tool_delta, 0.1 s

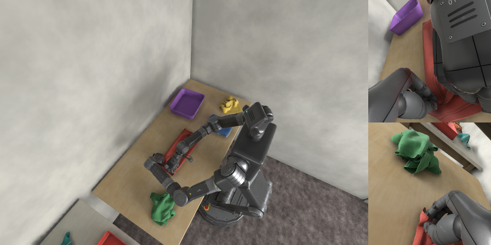R -75 1355 570, -1 100 -2, -71 -2 -70, 0, tips 15 46 121, 22 56 125, 3 55 124, -12 50 122, -28 52 109. L -177 1354 630, -1 100 -2, -27 -2 -96, 0, tips 14 -41 125, 20 -53 126, 5 -52 126, -13 -47 122, -28 -49 109. Base. Camera 1383, 0 80 60, 100 0 0

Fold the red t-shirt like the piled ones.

R495486478498501500500t504522488i498482492m501493497r500501500l500501500 L503487478497499500500t505465483i499520491m500510495r500499500l500500500 B500500500
